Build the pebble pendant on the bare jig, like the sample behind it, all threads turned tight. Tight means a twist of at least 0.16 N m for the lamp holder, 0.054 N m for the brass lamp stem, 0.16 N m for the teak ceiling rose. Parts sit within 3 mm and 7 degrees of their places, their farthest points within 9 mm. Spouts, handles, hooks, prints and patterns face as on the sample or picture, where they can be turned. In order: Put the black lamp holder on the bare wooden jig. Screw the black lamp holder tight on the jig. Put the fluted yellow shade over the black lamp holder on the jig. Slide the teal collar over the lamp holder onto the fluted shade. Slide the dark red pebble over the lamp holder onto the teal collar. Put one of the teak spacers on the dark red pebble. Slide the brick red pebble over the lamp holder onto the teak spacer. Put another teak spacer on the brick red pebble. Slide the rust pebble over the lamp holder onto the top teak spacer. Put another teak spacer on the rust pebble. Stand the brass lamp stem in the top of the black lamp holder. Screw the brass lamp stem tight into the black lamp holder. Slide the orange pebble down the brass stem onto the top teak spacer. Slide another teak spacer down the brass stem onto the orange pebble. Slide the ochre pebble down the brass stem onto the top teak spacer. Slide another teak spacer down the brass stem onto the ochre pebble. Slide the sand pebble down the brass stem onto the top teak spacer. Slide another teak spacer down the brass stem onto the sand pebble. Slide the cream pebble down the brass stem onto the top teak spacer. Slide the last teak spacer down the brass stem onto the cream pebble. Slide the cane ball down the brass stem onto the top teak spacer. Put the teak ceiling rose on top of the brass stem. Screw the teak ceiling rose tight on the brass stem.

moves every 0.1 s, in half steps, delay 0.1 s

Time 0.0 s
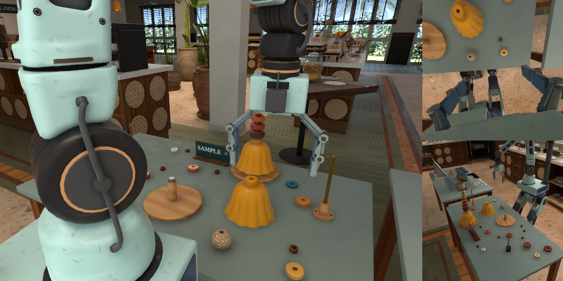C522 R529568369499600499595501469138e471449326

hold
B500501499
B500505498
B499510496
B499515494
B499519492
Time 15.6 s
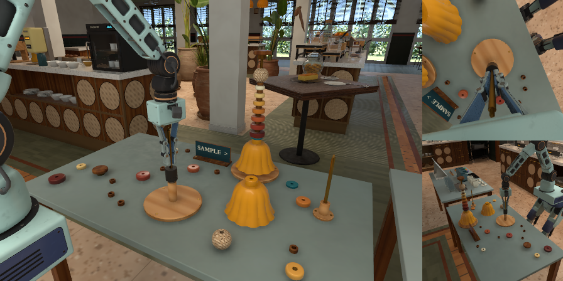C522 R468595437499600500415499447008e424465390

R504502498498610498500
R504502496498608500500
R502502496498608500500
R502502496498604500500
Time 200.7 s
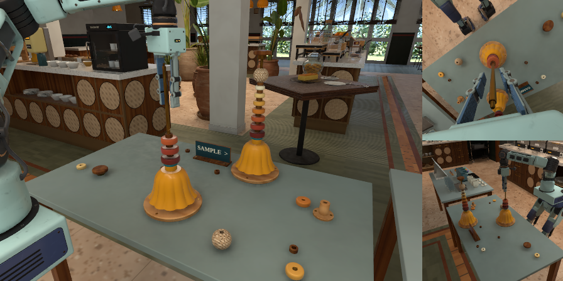C522 R474546438499600497424501565039e394492417

R567492506493438505500e577492505
R571504504492436503500e575502508
R575512502492436503500e571504504
R570518500492436501500e563506503
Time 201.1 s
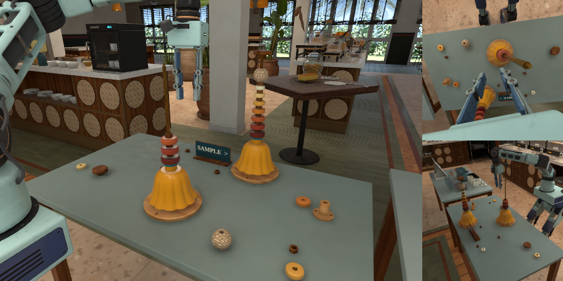C522 R488546439497599490403500524039e411491418

R572522500494436499500e555510504
R572528500494436499500
R572530498492436497500
R570532498491436495500
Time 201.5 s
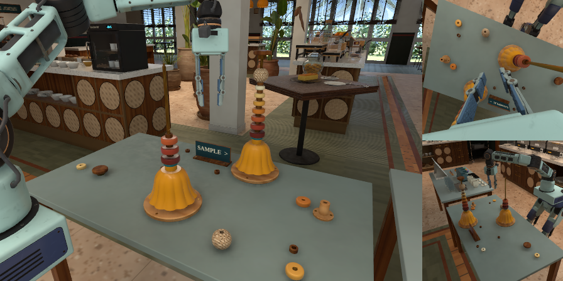C522 R504551439503599484403499476039e422494418

R568532498493438495500
R570536496493436495500e525516503
R570538494495438494505e521516504
R568542496495438493500
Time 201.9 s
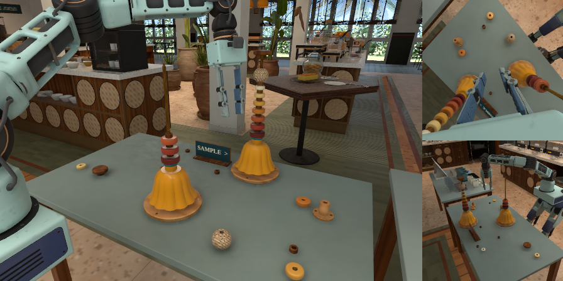C522 R517557438512598482421499439039e428496419

R568542494495438491512
R566544495497436490500
R568546492497436490509
R566546493499438490500
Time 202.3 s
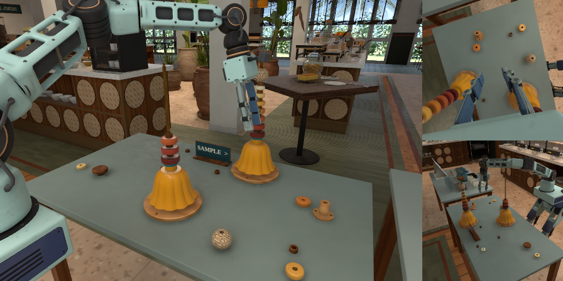C522 R534568437525596489462499407053e433498418

R566548495499438492509e531496486
R564550493501436492500e538496484
R564554493501436490504
R564554493503436490500
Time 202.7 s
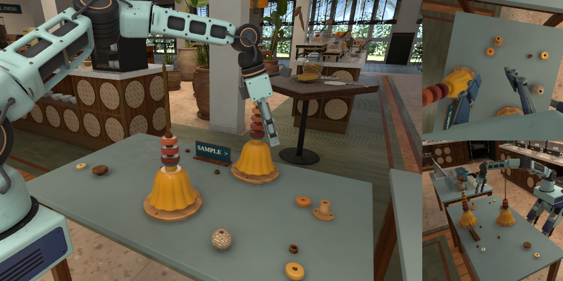C522 R548579436533594502509499400068e442497414

R562554495505438491500
R560558493505438491500
R556560494505438491500
R554564496507438493500e590528443
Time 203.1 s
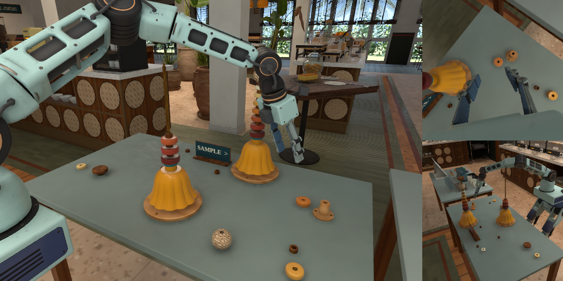C522 R561592434533592520553500415069e459498404

R552566496509438493500e592546443
R548572497509438493500
R540572499509440495500
R528570503508446497500
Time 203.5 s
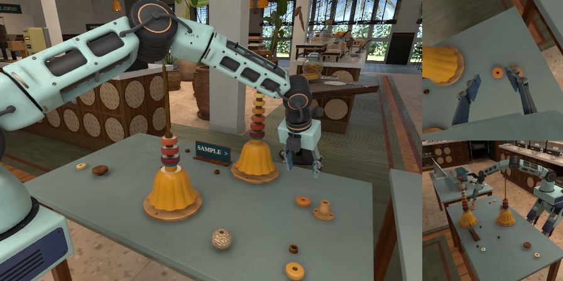C522 R572607434523589539585500448069e478511392

R515562504508458497500
R503546506506472497500
R498528504504484500500
R496512502502492500500
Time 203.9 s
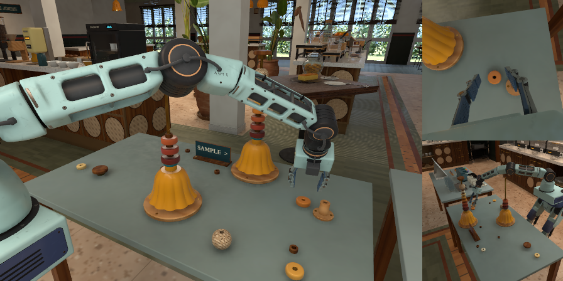C522 R575618434513587547596501473069e486524385

hold
hold
R500500500
hold
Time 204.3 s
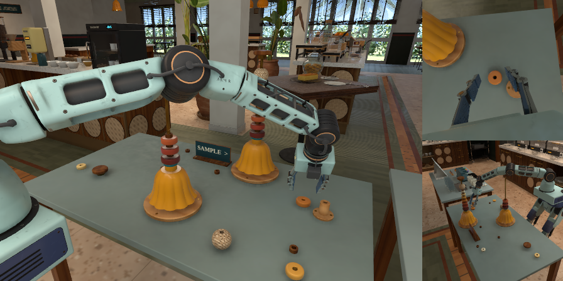C522 R574619435512587548597501475069e486524384

hold
R500512500
R502526500
R502540500
R500546500
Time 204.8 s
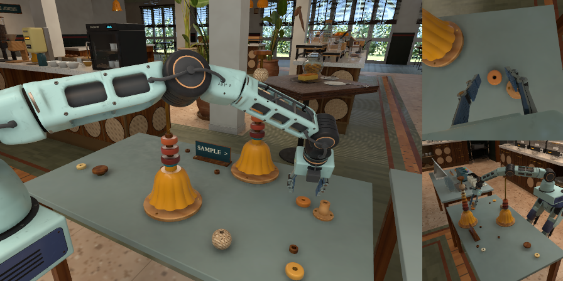C522 R574624434511587548597501475069e487528384

R500538500
R500524500
R500512500
hold
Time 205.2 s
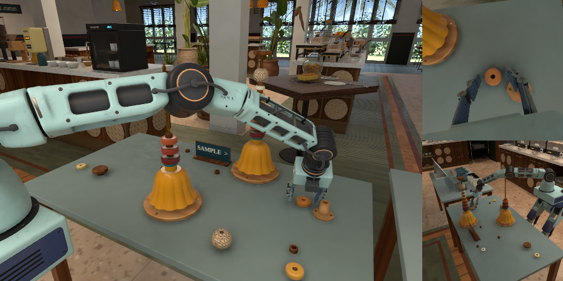C522 R574630434511587548597501475069e488532383

hold
R500498500500500500467
hold
hold
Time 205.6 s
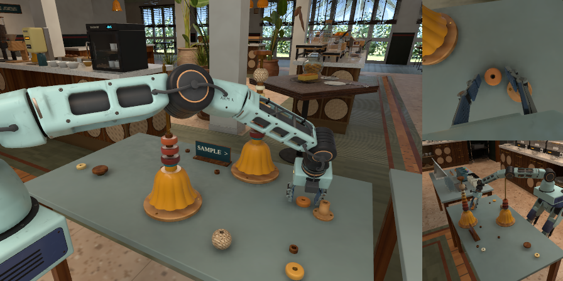C522 R574630434511587548597501475059e488532383

hold
hold
hold
hold
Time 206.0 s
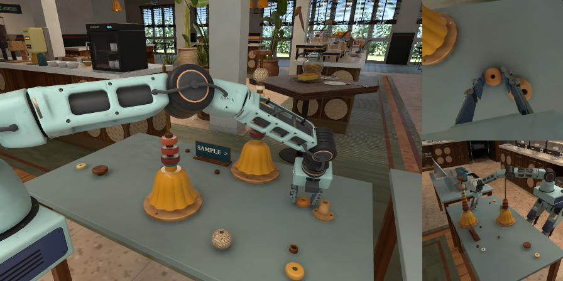C522 R574630434511587548597501475045e488532383

hold
R498484500
R496462500500498500500
R490426501500494500500
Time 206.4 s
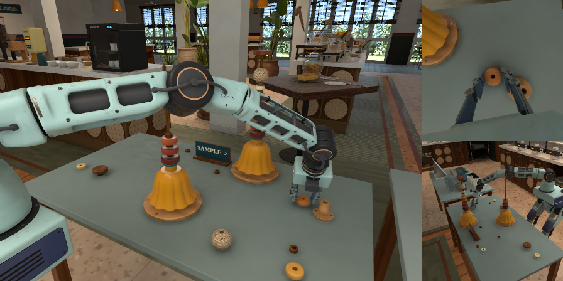C522 R574626435511587548597501476045e488529384

R482400502500488500500e483430508
R472384501500480500500e479426506
R462378500498476502500
R454378501498474502500
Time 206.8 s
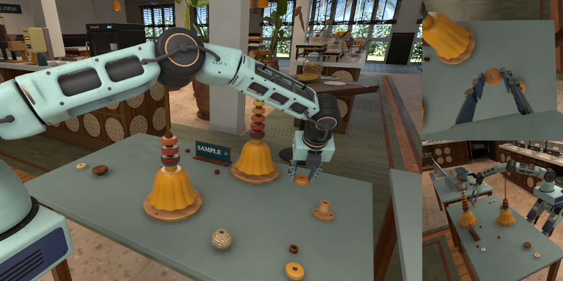C522 R568603435506587549599501488045e483512385

R450380502500470502500
R444386500500470502500
R440386501500470502500
R432388502500468500500e466440498
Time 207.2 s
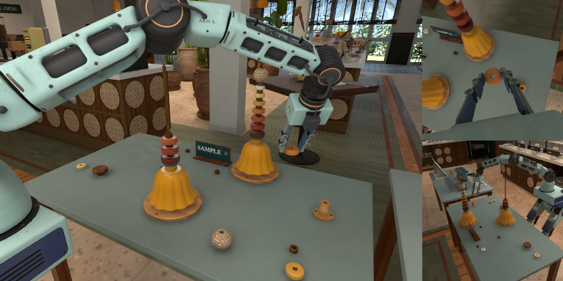C522 R558581435496587550600501506045e478500383

R430392502498468500500
R426394502498468502500
R424398501500468502500
R418400501500468502500
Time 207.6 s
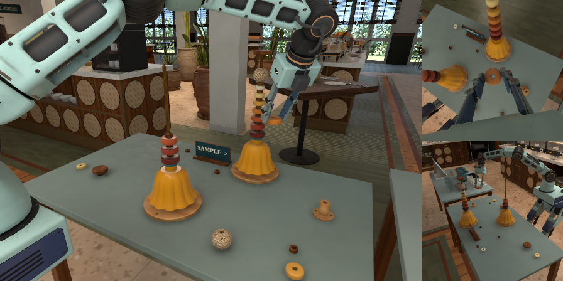C522 R541555436484587547595500532045e468484381

R414404502500470502500
R410408502500470502500
R405414501498472502500e447454494
R400418501498474502500e441452493
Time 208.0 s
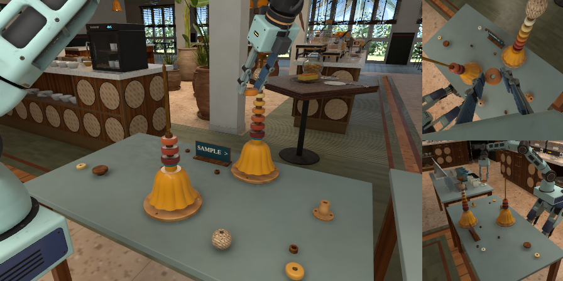C522 R522535436474587543586501551045e456472379

R396424502500474502500e436452485
R391432500500478502500
R385440501498482502500
R379452502498486500500
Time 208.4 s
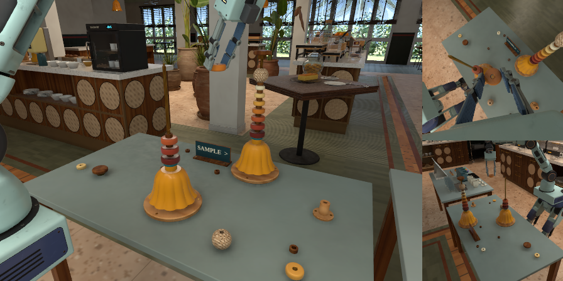C522 R499520436467587538577501564045e441461374

R377464500
R387478499500496502500
R405492499
R436500501
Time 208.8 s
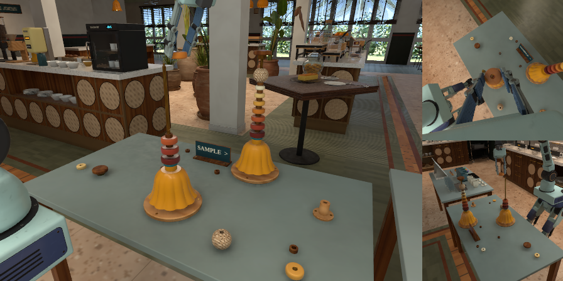C522 R475515436466587537574501567045e425453362

R460502501
R482502500
hold
hold
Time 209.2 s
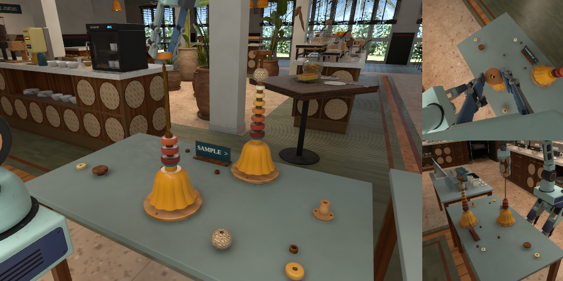C522 R469515436466587536574501567045e422451359

hold
hold
R500506500
R500514500
R500516500
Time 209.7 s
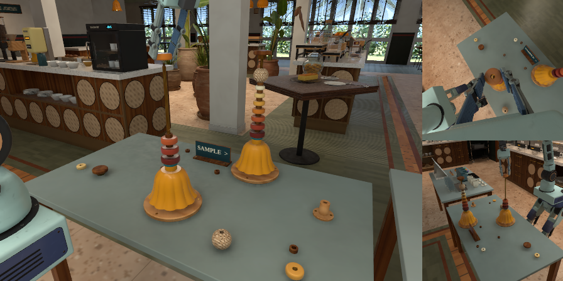C522 R469517436465587536574501567045e422451359

R502514500
R500514500
R500514502
R500516502
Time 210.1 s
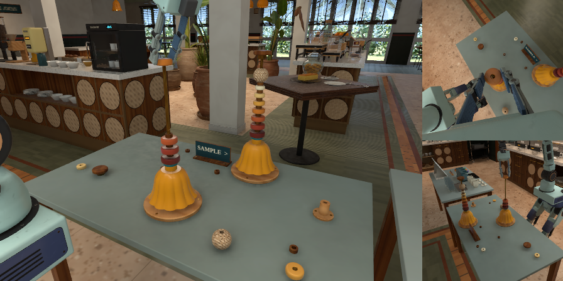C522 R469520436465586536574501567045e422451359

R500524500
R500544498
R500564500
R500580500
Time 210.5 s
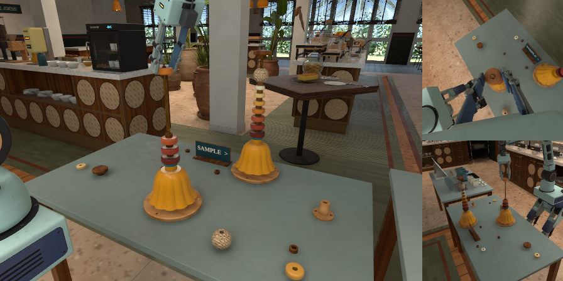C522 R469529436465586536574501567045e423452360

R500588500
R500592498
R502590500
R500590500
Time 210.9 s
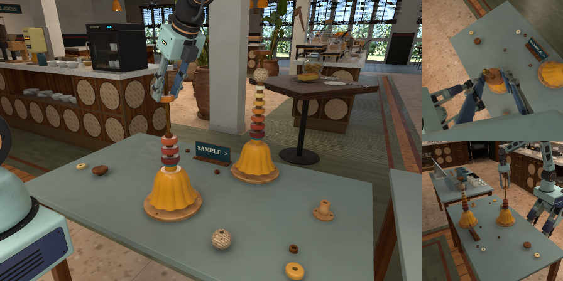C522 R469549436465586536574501567045e426454365

R500588500e514514535
R500576498
R500558498
R500538500
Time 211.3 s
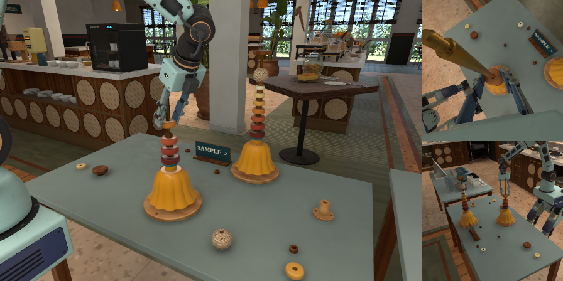C522 R469564436465586536574501567045e429456371

R500522500
hold
hold
R500502500
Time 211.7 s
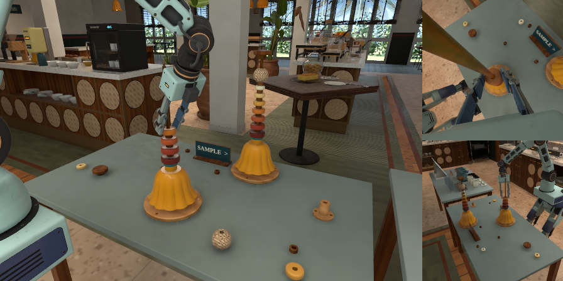C522 R469568436466586537574501567045e431457373

R500502500500500500510
R500502500500500500509
hold
hold
R502498498500500500513
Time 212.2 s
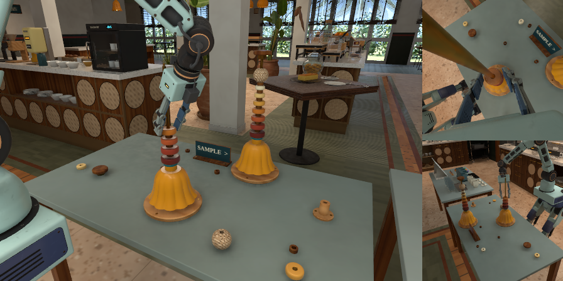C522 R469568436466586537574501567054e431457373

R509496491
R522492483
R540492479
R555500486
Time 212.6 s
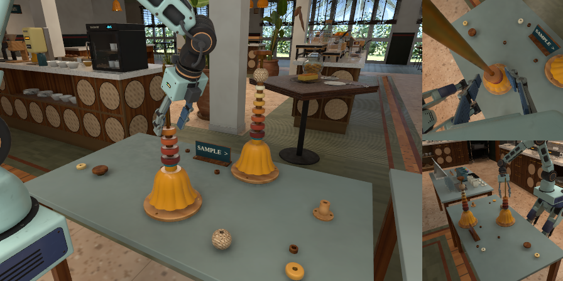C522 R472567433466586537574501567067e433458373

R563518507500502500500
R568534535500506500500
R563550561502510502500
R557562576504512502496e551562563
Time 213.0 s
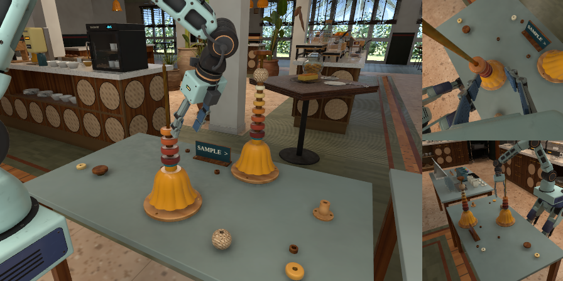C522 R486572437466586537576502565067e443466382

R548570585504514502500e547566563
R540570586504514502484e542564554
R536572587504514502500e540568550
R534574587506514501487e535572546
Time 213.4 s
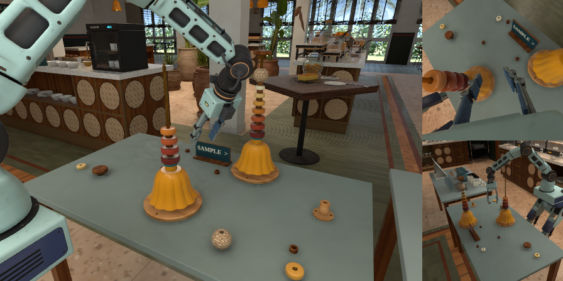C522 R496586454467585542581502558052e453481394

R530576587506514499500
R526578586504514500500
R524582584504512500500
R521582578506512499500
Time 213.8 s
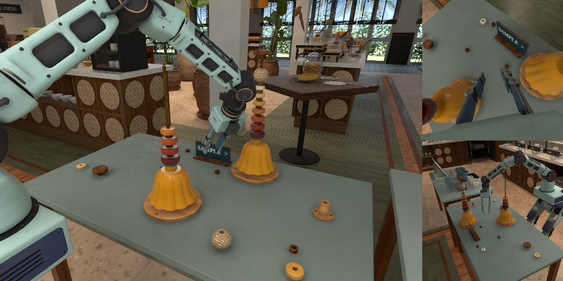C522 R502603473470583547586502551044e460499404

R517572562504510500500
R512560549504506500500
R508544531
R504528518
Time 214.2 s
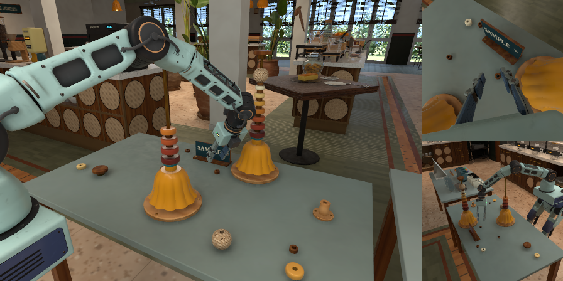C522 R505618485472582550588502547044e464514408

R501512508
hold
R500500500500502500500
hold
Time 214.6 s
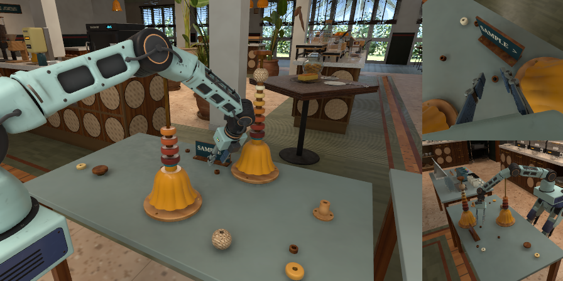C522 R506621486473582551589501546044e465515408

hold
R500510500
R500522500
R500536500
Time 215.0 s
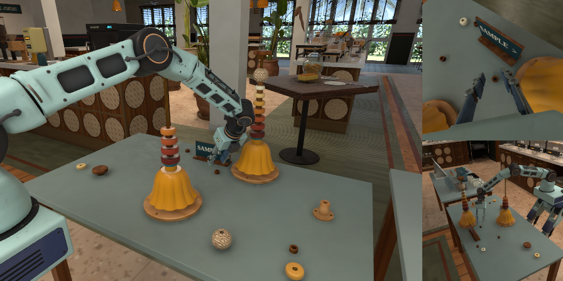C522 R506622486473582551589501546044e465517408

R502540502e501532508
R502534500
R500520500
R500508500
